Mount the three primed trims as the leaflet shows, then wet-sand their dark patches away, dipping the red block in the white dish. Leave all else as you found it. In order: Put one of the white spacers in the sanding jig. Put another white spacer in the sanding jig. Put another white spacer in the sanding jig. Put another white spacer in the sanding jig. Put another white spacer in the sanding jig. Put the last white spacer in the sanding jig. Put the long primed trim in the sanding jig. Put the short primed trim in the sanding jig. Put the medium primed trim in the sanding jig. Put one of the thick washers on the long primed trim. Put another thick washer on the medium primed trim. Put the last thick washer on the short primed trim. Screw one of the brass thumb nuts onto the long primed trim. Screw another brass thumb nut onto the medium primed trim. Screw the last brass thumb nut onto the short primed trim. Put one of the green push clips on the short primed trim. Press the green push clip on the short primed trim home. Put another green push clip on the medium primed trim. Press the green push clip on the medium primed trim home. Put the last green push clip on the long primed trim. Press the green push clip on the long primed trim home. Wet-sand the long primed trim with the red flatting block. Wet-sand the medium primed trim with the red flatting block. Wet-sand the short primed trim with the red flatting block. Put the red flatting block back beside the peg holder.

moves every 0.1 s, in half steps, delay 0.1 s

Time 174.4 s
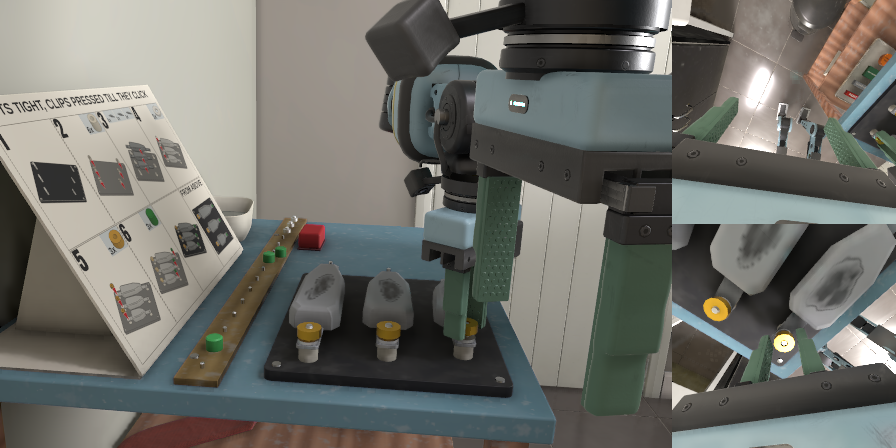C515 R534564394500600500550500586031e528512471 L526532319500600500484500599110e575499264

R500502500500392500500
R498500501500392500500e499508498
R500500500500392500500
R500500500500390500500e499508498
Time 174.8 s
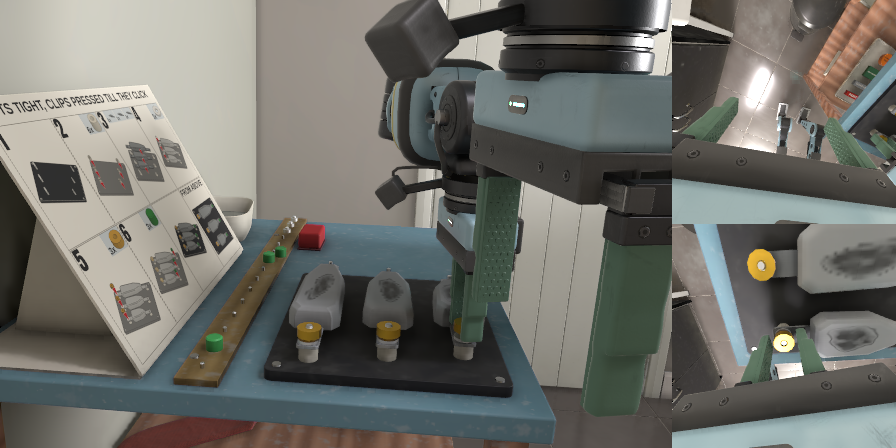C515 R534564394500600500471500596031e528515471 L526532319500600500484500599110e575499264

R500500500500390500500
R500500500500392500500e499508498
R502500499500396500500
R500500500500414500500
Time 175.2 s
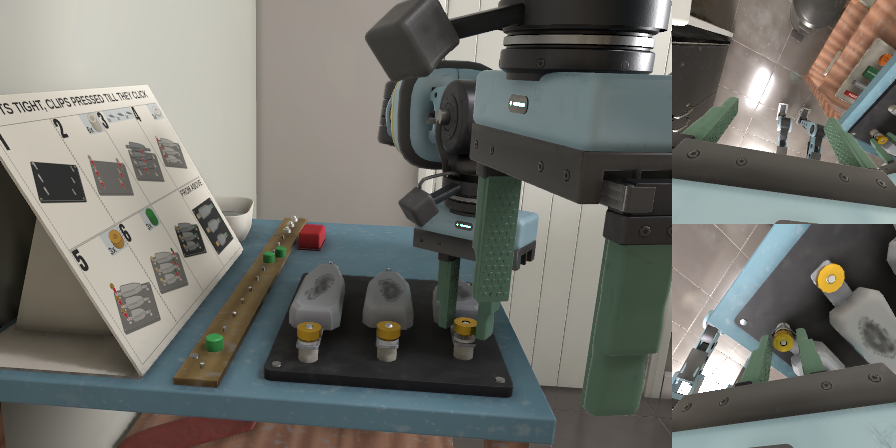C515 R534564394500600501410499544031e527517470 L526532319500600500484500599110e575499264

R500500500500440500500e500502500
R500500500500468500500
hold
hold
